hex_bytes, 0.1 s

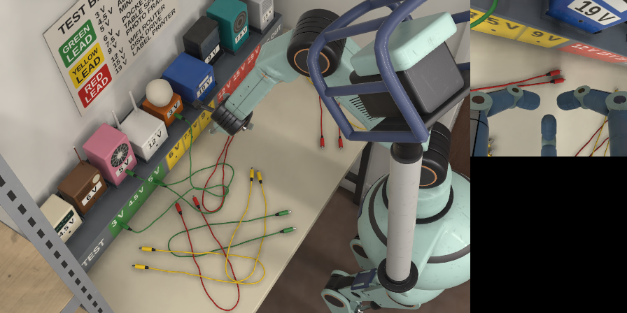R -115 1420 1019, -8 82 56, 81 -27 52, 22, tips 0 -19 133, 17 9 132, -16 10 133. Base. Camera 1541, -6 84 53, 100 7 0

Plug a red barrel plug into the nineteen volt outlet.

7F285F8E87E97D0850D7B800800800800800800800800800800800800
